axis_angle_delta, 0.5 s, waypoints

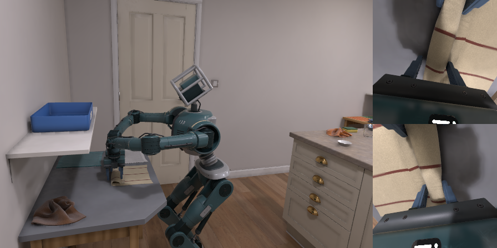R 484 -78 778, 1 10 -99, 100 -4 1, 36. L 496 39 783, -1 -8 -100, -100 5 0, 60. Base. Camera 565 1397 1426, -32 -92 -24, -95 32 4

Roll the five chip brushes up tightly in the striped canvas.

right position: 0.0 0.0 -0.1; gripper: 3.4
left position: 0.0 -0.1 -0.5; rotation: -0.57 -0.72 -0.39 0.1; gripper: 5.7
base: 0.0 0.0 0.0
